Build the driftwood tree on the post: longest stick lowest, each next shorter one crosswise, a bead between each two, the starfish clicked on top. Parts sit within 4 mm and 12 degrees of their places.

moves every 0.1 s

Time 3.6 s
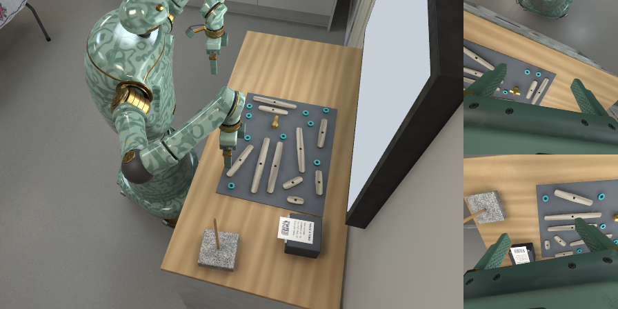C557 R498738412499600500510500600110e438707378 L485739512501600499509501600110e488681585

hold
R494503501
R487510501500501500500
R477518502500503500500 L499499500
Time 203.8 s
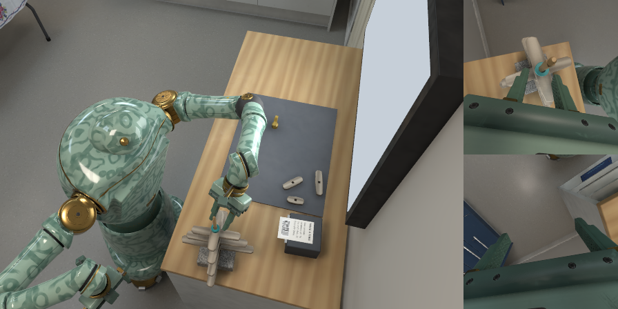C557 R411782313499600501557500582110e344746297 L490752359467585460423500564040e514730447

L533489531501498500500
L540500531501496500500
L543510530500493499500
L544517529500492499500
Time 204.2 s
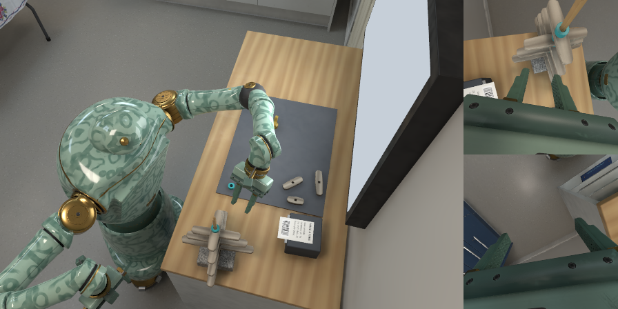C557 R411782313499600501557500582110e344746297 L507753372471586457418501558040e517731461

L543519528501491500500
L544519528501490500500
L544519528501490500500
L544519528501491499500
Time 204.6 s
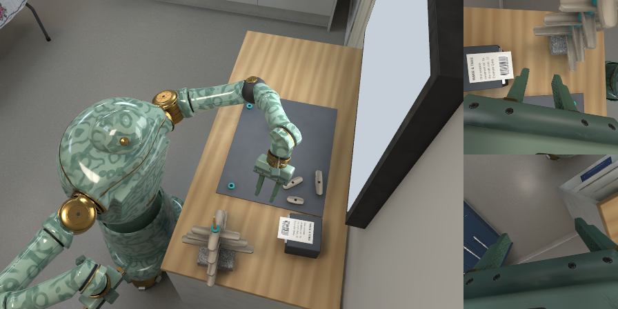C557 R411782313499600501557500582110e344746297 L527761383476586454411500546040e519736473

L543519527501491499500
L543519527500490500500
L544519528500490499500
L544519528501490499500
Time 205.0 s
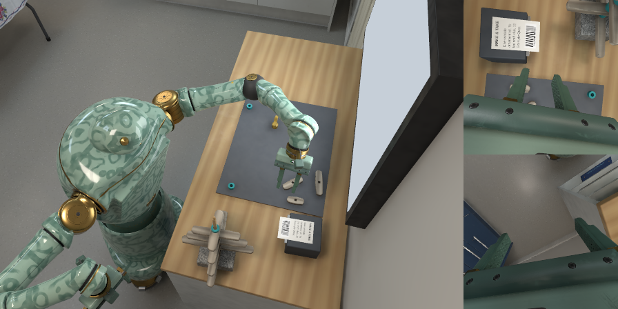C557 R411782313499600501557500582110e344746297 L546769395483586452405500533040e519740481

L544518528501491500500
L544518527501491500500
L544519528501490499500
L543519528500490499500
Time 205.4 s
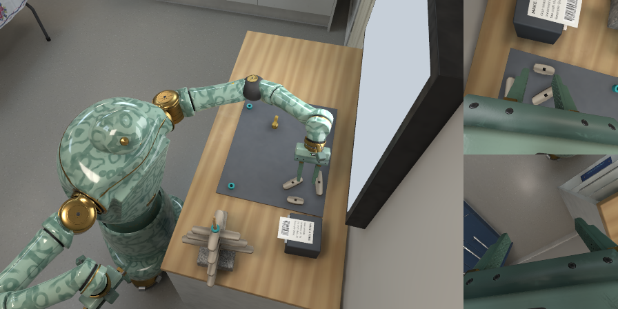C557 R412782313499600501557500582110e344746297 L565778407490586451402499519040e519744483

L543520527500491499500
L538525523501492499500
L531528519501493499500
L520527512
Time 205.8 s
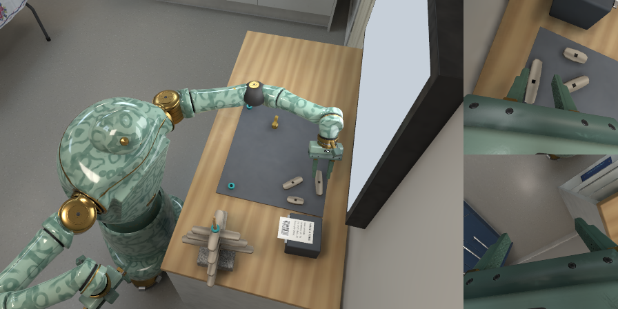C557 R412782313499600501557500582110e344746297 L580789416495587450400500508040e520748480

L510523506500498499500
L503513502
L500504501
hold
hold
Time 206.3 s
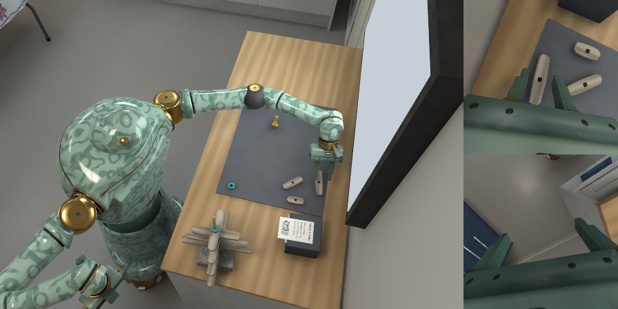C557 R411782313499600501557500582110e344746297 L582793417497587450400500507040e520751479

L498512500500501500500
L496524501500502500500
L496526501500502501500
L498519501
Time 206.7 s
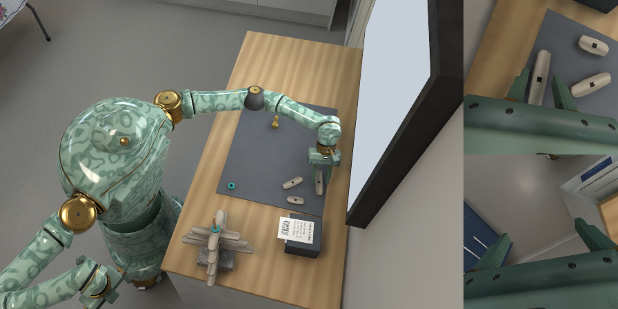C557 R412782313499600501557500582110e344746297 L581800417496587450400500509040e520755480

L499510500
hold
hold
L500499500500500499460
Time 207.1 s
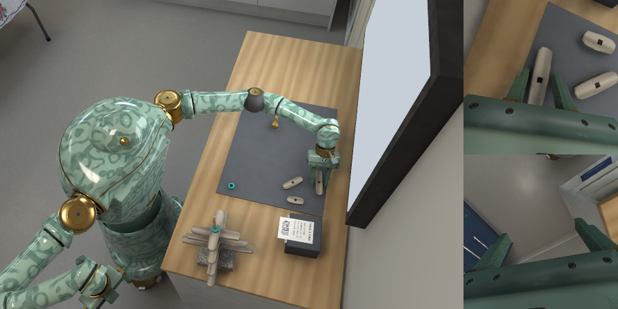C557 R411782313499600501557500582110e344746297 L581804417495587450400500510040e520756480

hold
L500499501500500500500
hold
hold
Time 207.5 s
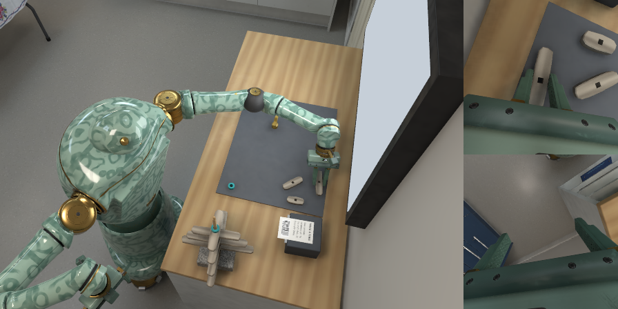C557 R411782313499600501557500582110e344746297 L581804417495587450400500510027e520756480

hold
L497485499
L493470496
L486460490500496500500
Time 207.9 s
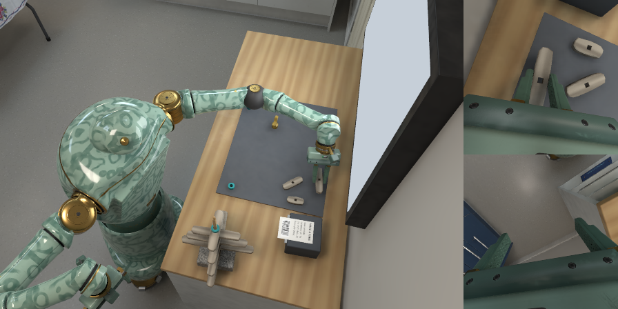C557 R411782313499600501557500582110e344746297 L579796416496587450400500509027e520753481

L478458484500492500500
L472461481500487500500
L468466478499483500500
L466469476499481500500
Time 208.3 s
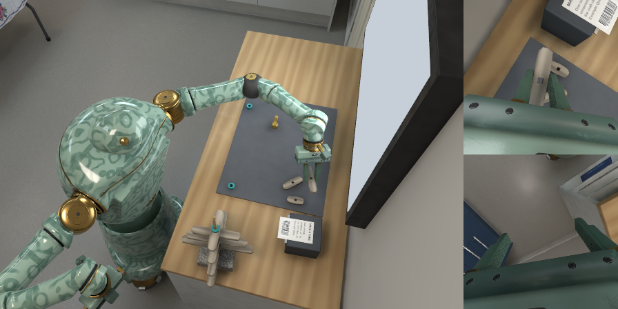C557 R411782313499600501557500582110e344746297 L567781407507587451401501488027e518747489

L465471475500481501500
L465472476500481501500
L465472476500481500500
L465471476500480500500e499477488
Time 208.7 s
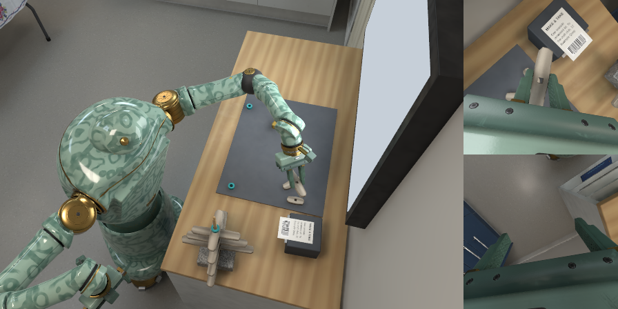C557 R411782313499600501557500582110e344746297 L552769397520587454408501461027e517741489

L465472476500480501500
L465472476500481500500
L466471477500481500500
L466471477499481500500
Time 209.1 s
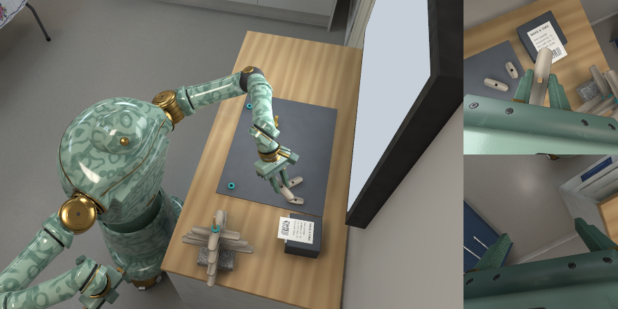C557 R411782313499600501557500582110e344746297 L539758388531587461421501439027e517730479

L465471477500481500500
L465472477500480500500
L465472476500480500500
L465472477500481500500
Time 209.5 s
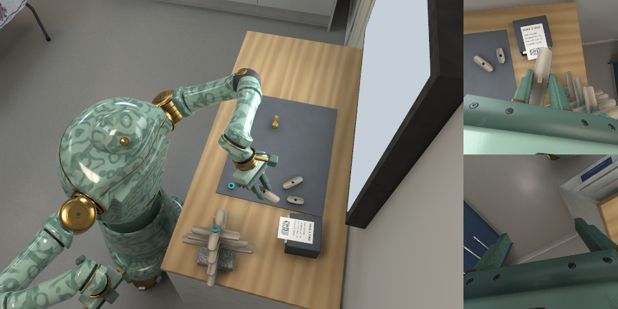C557 R411782313499600501557500582110e344746297 L522745377542587473445500417027e512717464

L465471477500481500500
L465471477500481500500
L465472477500482499500
L463474476500483499500
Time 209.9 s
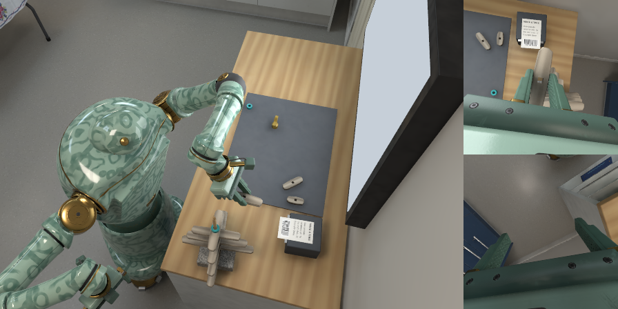C557 R411782313499600501557500582110e344746297 L507733367548587485470501405027e499704446

L461478475499484500500
L460486474499489500500
L463496476500495499500
L473506482500498500500
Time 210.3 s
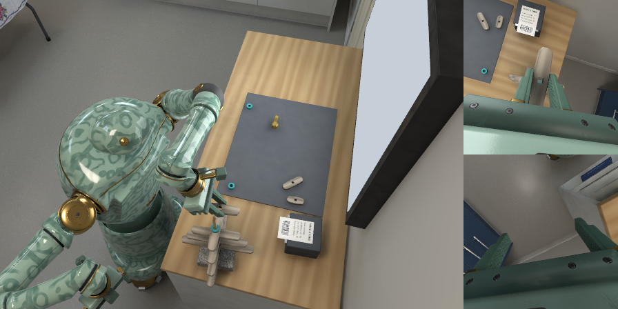C557 R411782313499600501557500582110e344746297 L491729357550586492483501401027e483699430

L484512490
L493509496
hold
hold
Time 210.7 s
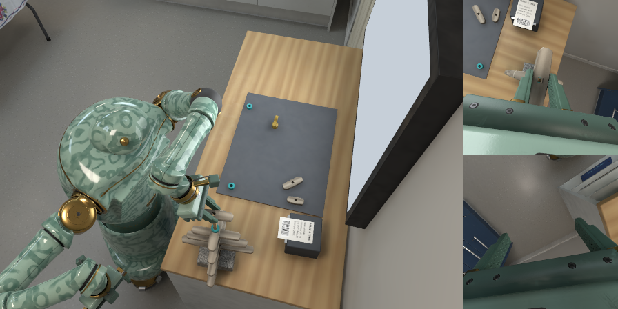C557 R411782313499600501557500582110e344746297 L488732355549587492484500401027e481700427

L500500501
hold
L500502500
L499504499
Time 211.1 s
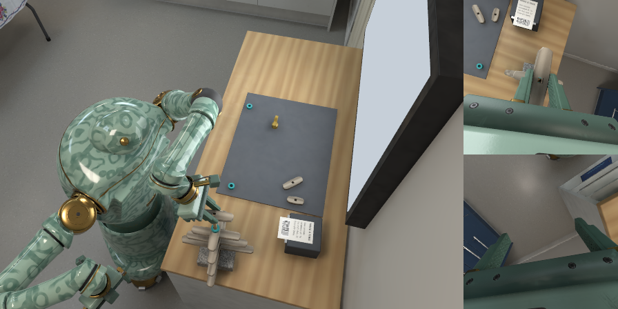C557 R411782313499600501557500582110e344746297 L488733355549587492484500401027e482700427

L499508500
L499511500
L500508501
hold
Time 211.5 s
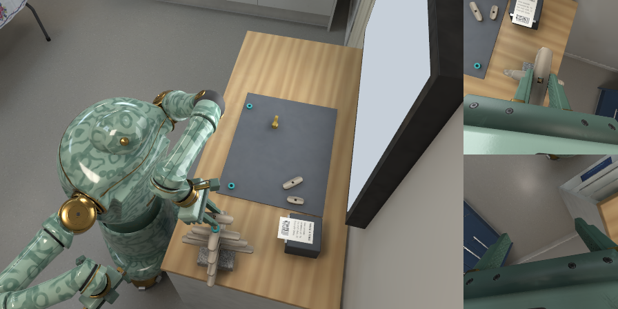C557 R411782313499600501557500582110e344746297 L488737354549587492484500401027e483702426

L499500501
L499501500
L499502500
L500503500
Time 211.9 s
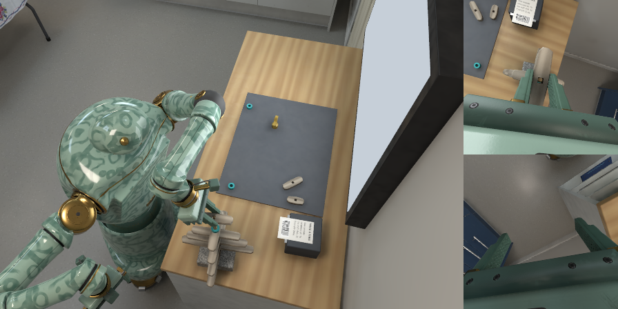C557 R411782313499600501557500582110e344746297 L488737354549587492484500401027e484702426

hold
hold
hold
hold
L499512501
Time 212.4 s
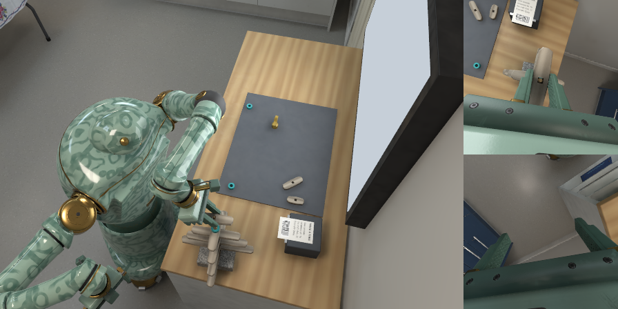C557 R411782313499600501557500582110e344746297 L488738354549587492484500401027e484703426

L499525501
L500530500
L500528500
L499521501
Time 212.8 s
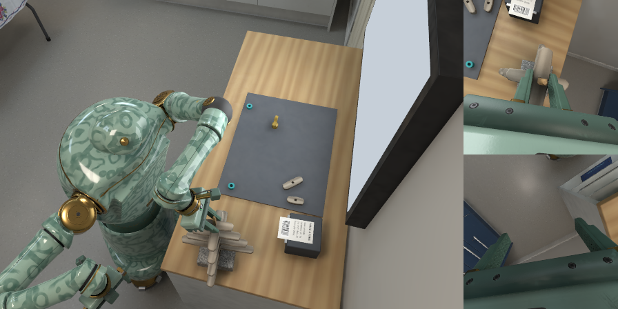C557 R411782313499600501557500582110e344746297 L488750354549587492484500401027e489708425

L499514501
L500507501
hold
hold
